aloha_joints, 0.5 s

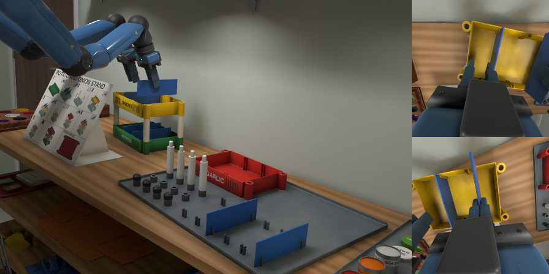R joints -14 41 74 -8 -97 23, 705 -91 246, 32 -7 -94, -20 -98 0, 7. L joints -13 44 69 0 -93 1, 723 63 245, 33 -7 -94, -21 -98 0, 28. Torso joints 801. Base. Camera -392 -1388 527, 70 66 -27, 69 -72 6
[-0.235, 0.764, 1.197, -0.006, -1.616, 0.023, 0.30, -0.248, 0.717, 1.292, -0.147, -1.701, 0.402, 0.08, 0.801, 0.000, 0.000, 0.000]

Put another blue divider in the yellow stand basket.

[-0.232, 0.762, 1.200, -0.006, -1.620, 0.021, 0.30, -0.304, 0.704, 1.271, -0.187, -1.635, 0.463, 0.00, 0.801, 0.000, 0.000, 0.000]
